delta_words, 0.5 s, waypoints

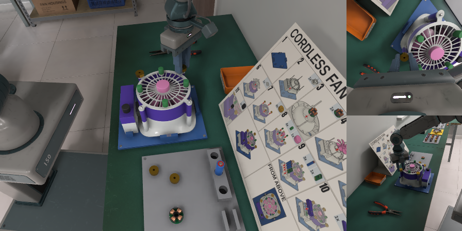R 6 416 509, 0 100 -1, -64 -1 -77, 23. Camera 542, -4 78 62, 100 5 0

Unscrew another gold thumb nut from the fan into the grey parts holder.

R right 2 up 2 near 1 ccw 69 close 23
